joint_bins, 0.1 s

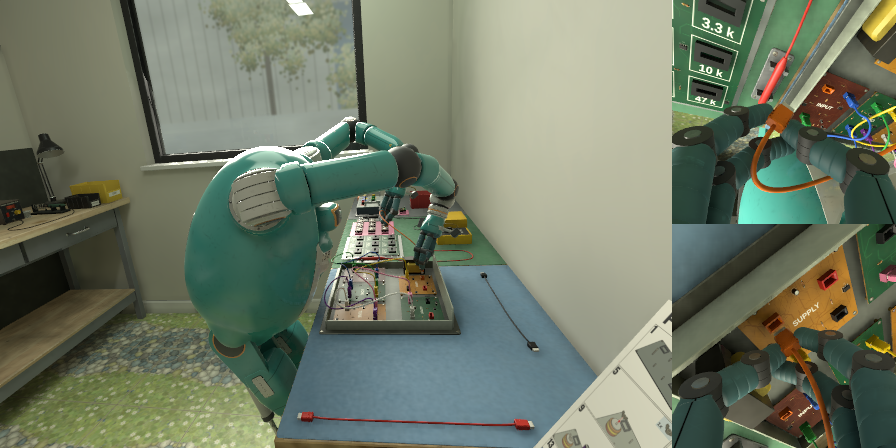R joints 122 1 -111 50 -46 90 2, 410 94 57, -34 -29 -90, -43 -80 42, 0, tips 0 -6 143, 12 15 148, -12 -4 141. L joints 115 95 -102 125 -54 76 -26, 310 257 144, -36 -26 -90, 38 -92 11, 0, tips 0 6 143, 12 -16 148, -12 3 141. Torso joints 438. Base. Camera 305 -937 501, -13 95 -28, 99 11 -8

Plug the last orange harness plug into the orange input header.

127 127 128 127 127 128 127 0 128 128 128 128 128 128 128 128 128 128 128 128 128 128 128 128 0 128 128 128 128 128 128 128 128 128 128 128 128 128
